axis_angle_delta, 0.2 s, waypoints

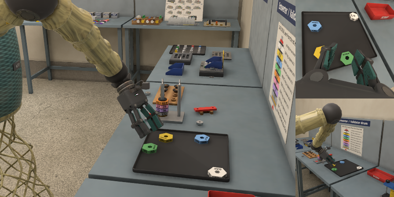R 727 -197 76, 54 -39 -74, -58 -81 0, 55. Base. Camera 799 -1257 591, -7 93 -36, 100 7 -1

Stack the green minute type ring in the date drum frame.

position: 0.3 -1.9 -0.9; rotation: -0.88 -0.17 -0.45 0.2
base: 0.0 0.0 0.0
